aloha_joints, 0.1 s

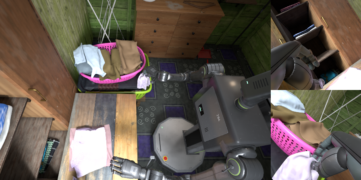R joints -13 30 132 -19 -91 61, 416 -535 483, 17 -26 -95, 55 -78 31, 0, tips 18 51 146, 25 69 148, 5 68 148, -15 64 145, -33 66 130. L joints 10 12 124 24 -52 -2, 651 213 621, 64 -25 -73, -71 18 -68, 37, tips 18 -28 148, 25 -83 149, 5 -83 149, -15 -83 145, -33 -85 130. Torso joints 656. Camera 624 276 1616, -8 -49 -87, -100 2 8
[0.166, 0.205, 2.163, 0.417, -0.912, -0.039, 0.32, 0.018, -0.028, 0.148, 0.025, -0.083, 0.149, 0.005, -0.083, 0.149, -0.015, -0.083, 0.145, -0.033, -0.085, 0.130, -0.233, 0.526, 2.312, -0.330, -1.587, 1.063, 0.00, 0.018, 0.051, 0.146, 0.025, 0.069, 0.148, 0.005, 0.068, 0.148, -0.015, 0.064, 0.145, -0.033, 0.066, 0.130, 0.656]

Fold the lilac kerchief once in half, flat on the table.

[0.167, 0.205, 2.162, 0.418, -0.912, -0.039, 0.32, 0.018, -0.029, 0.148, 0.025, -0.083, 0.149, 0.005, -0.083, 0.149, -0.015, -0.083, 0.145, -0.033, -0.085, 0.130, -0.232, 0.524, 2.312, -0.332, -1.587, 1.062, 0.00, 0.019, 0.060, 0.142, 0.025, 0.062, 0.147, 0.005, 0.064, 0.147, -0.015, 0.064, 0.145, -0.033, 0.066, 0.130, 0.656]
